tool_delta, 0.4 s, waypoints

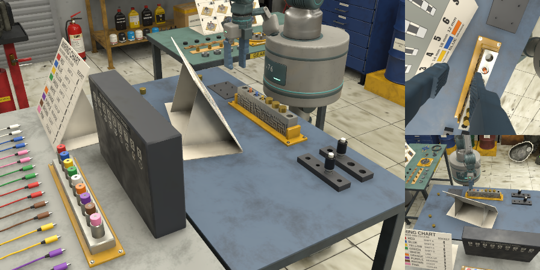R 125 534 1427, 1 100 0, 88 -1 48, 39. Base. Camera 726, -1 50 87, 100 2 0

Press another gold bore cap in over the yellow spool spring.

R632438445500501500500 B500500500
